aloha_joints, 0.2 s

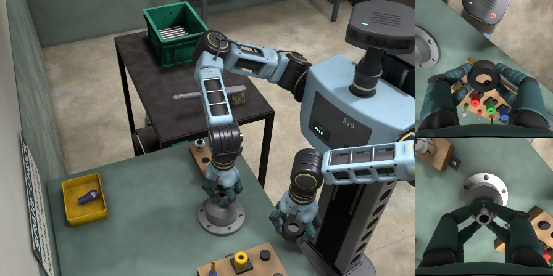R joints 117 26 -111 99 -67 79 133, 455 -70 96, 0 0 -100, -40 92 0, 3, tips 19 -9 129, 19 10 130, -19 10 129, -19 -10 130. L joints 154 28 -141 118 -42 64 166, 391 136 136, 0 0 -100, -40 92 0, 37, tips 19 26 130, 19 -27 131, -19 -26 131, -19 26 131. Torso joints 648. Base. Camera 898 502 1025, -41 -59 -70, -82 57 0
[2.691, 0.487, -2.462, 2.057, -0.733, 1.112, 2.890, 0.33, 0.019, 0.026, 0.130, 0.019, -0.027, 0.131, -0.019, -0.026, 0.131, -0.019, 0.026, 0.131, 2.042, 0.461, -1.933, 1.725, -1.174, 1.377, 2.313, 0.03, 0.019, -0.009, 0.129, 0.019, 0.010, 0.130, -0.019, 0.010, 0.129, -0.019, -0.010, 0.130, 0.648, 0.000, 0.000, 0.000]

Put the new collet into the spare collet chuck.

[2.692, 0.487, -2.462, 2.057, -0.732, 1.113, 2.889, 0.19, 0.017, 0.002, 0.121, 0.022, 0.011, 0.113, -0.016, 0.012, 0.111, -0.016, -0.011, 0.113, 2.042, 0.461, -1.933, 1.726, -1.175, 1.375, 2.314, 0.18, 0.018, -0.021, 0.130, 0.019, 0.020, 0.131, -0.019, 0.021, 0.130, -0.019, -0.021, 0.131, 0.648, 0.000, 0.000, 0.000]
